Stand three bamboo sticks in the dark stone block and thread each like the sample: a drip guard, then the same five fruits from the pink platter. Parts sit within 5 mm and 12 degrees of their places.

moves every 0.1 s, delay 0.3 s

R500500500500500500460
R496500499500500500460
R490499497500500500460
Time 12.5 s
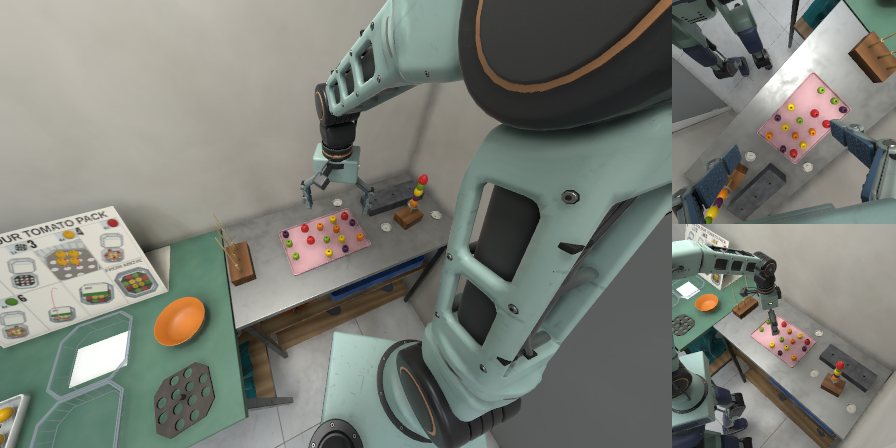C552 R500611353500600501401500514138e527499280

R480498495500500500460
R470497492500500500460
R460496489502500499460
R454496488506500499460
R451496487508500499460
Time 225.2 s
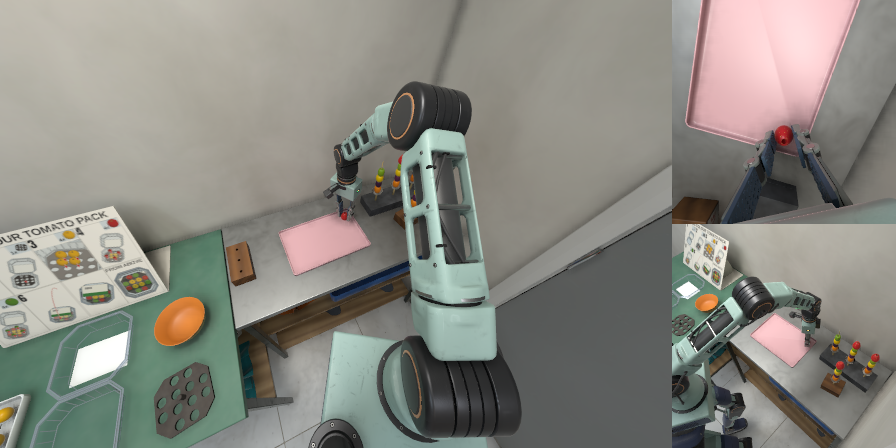C552 R508666395500600501417499555030e533539332

R513456507499498500500
R517456509499493500500
R519456511499488500500
R521456511499486500500
R522456512500486500500
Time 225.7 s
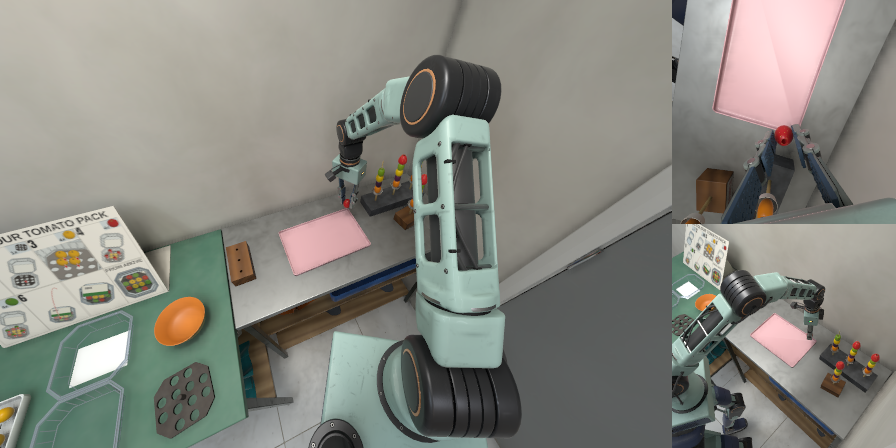C552 R511647397500600501416499554029e536530326

R523456513500485500500
R523458512500485500500
R520464511500485500500
R518469510500485499500e510503501
R516474509499489499500
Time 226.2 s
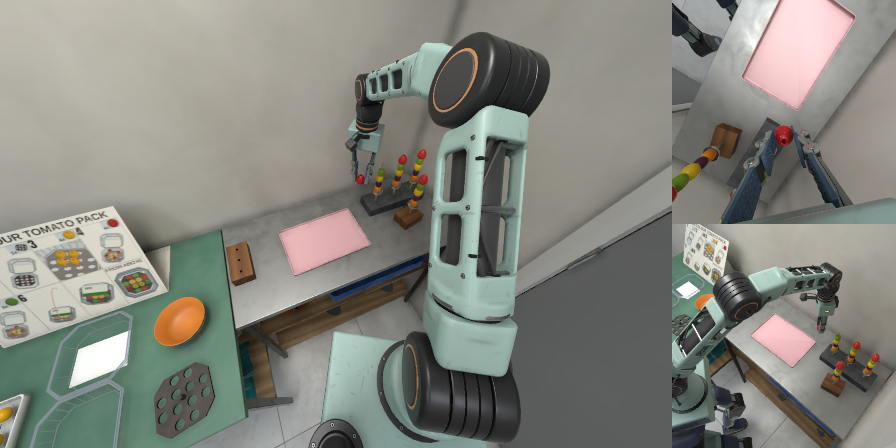C552 R523622403500600501405499531029e543525321

R516477509499494500500
R519475511500497500500
R522475512500498500500
R520481511500498500500
R514491508500498499500
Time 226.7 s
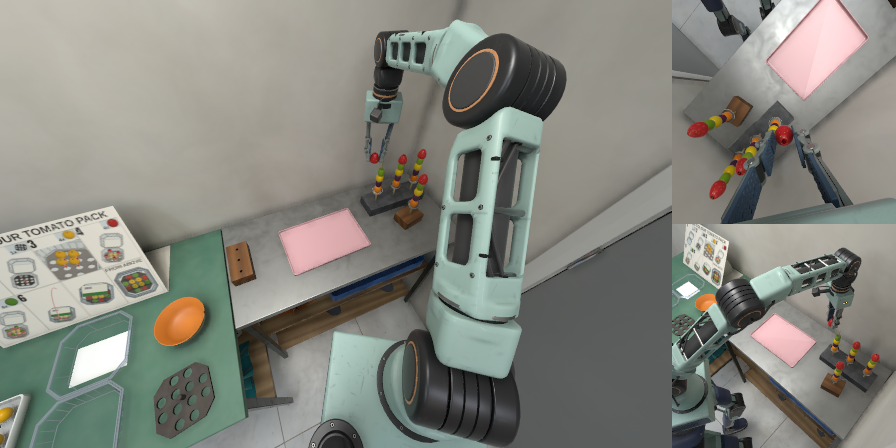C552 R533605408500600500400500509029e548526321

R506498504
R501499501
hold
hold
hold
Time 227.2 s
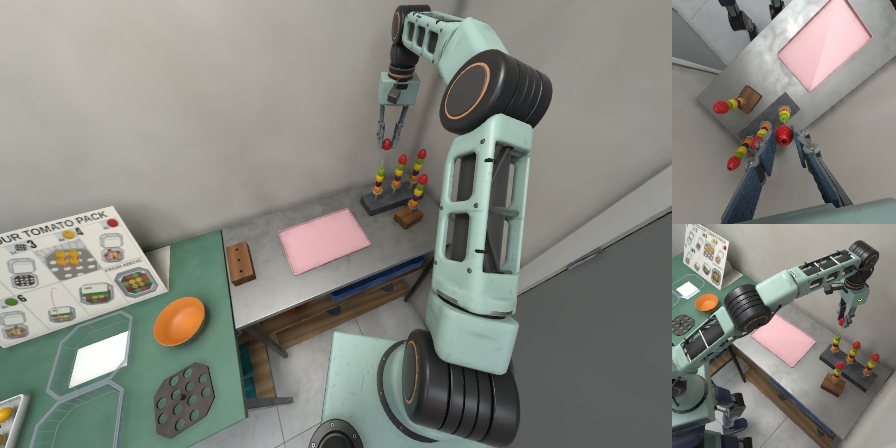C552 R541597412500600500400500506030e549530325

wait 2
R500505500
R500512500
R500521500
R500526500
R500524500
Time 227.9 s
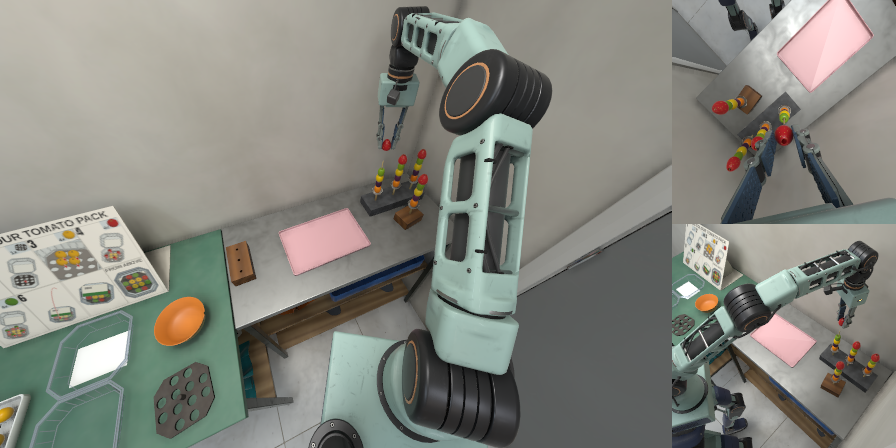C552 R541598412500600500400500506030e549530325

R500519500
R499518500
R499520499
R500518500
R500513500500500501511
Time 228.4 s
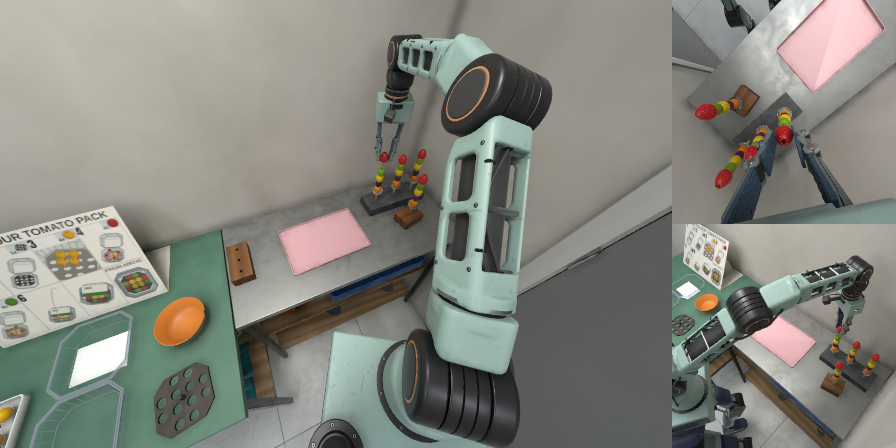C552 R541610412500600500400500506030e550531325

R500507500
hold
hold
hold
hold
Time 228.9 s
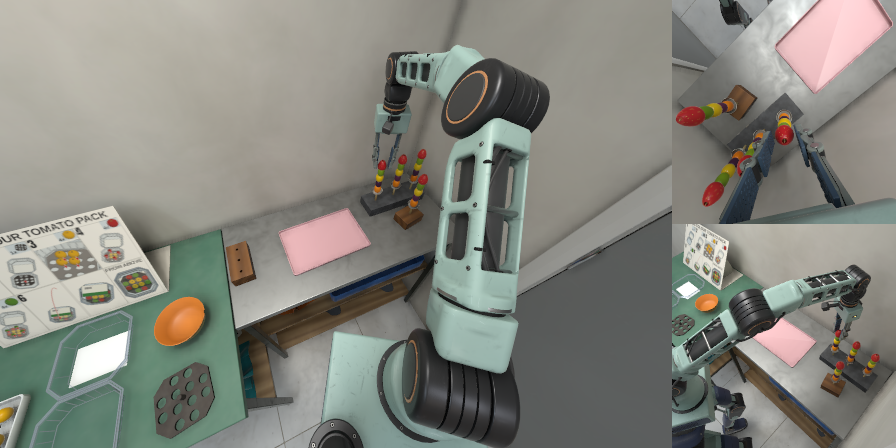C552 R541617412500600500400500506041e551532326

R500494500
R500486500500500500529
R500473500
R500463500
R500458500
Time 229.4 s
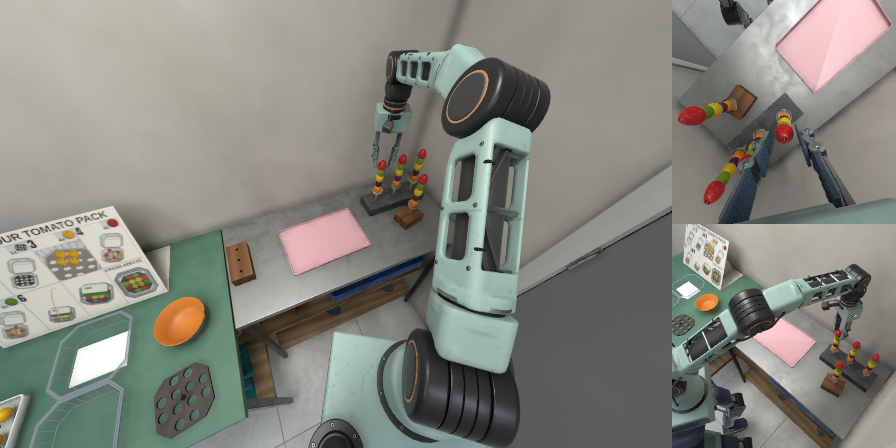C552 R541616412500600500400500506041e551532326

R500460500
R500471500
R500482500
R500492500
hold
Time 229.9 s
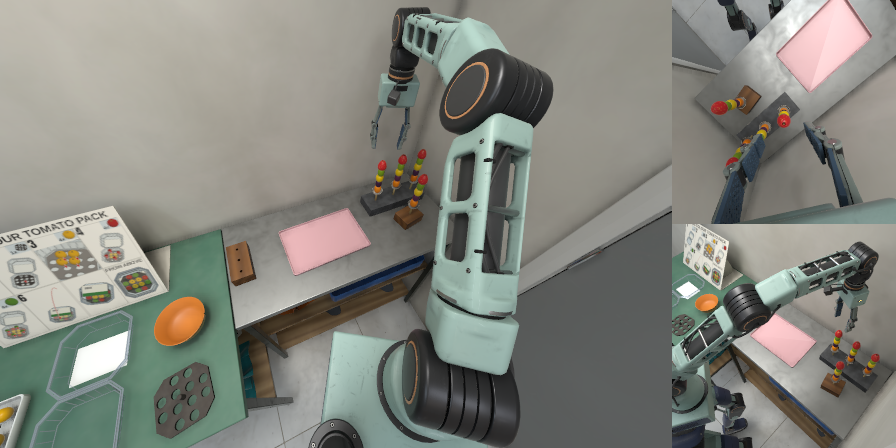C552 R541596412499600501400499506070e549529324

hold
hold
hold
hold
hold
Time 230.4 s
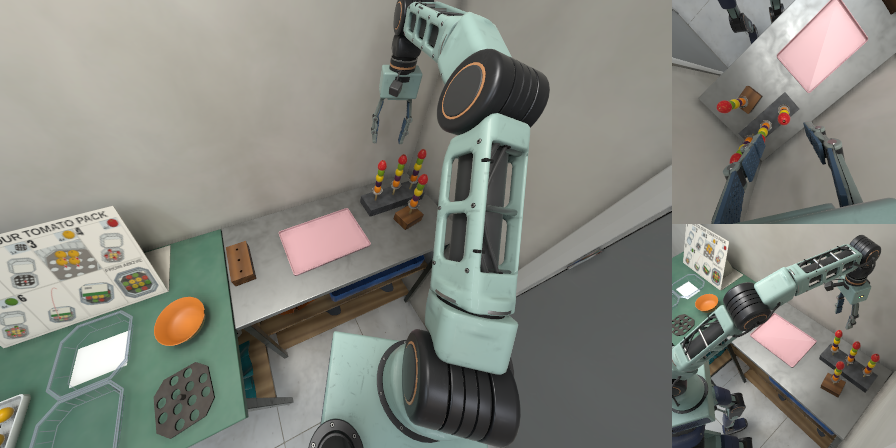C552 R541593412499600500400499506070e548530325

hold
hold
hold
hold
hold
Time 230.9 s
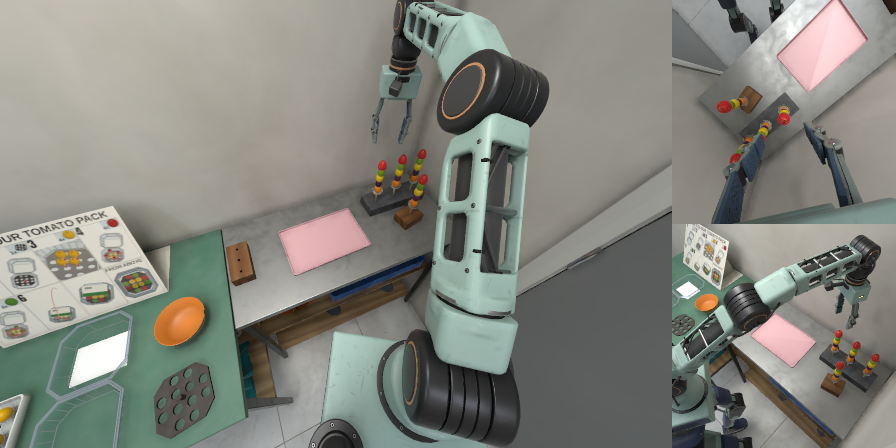C552 R541593412499600500400499506070e548530325

done
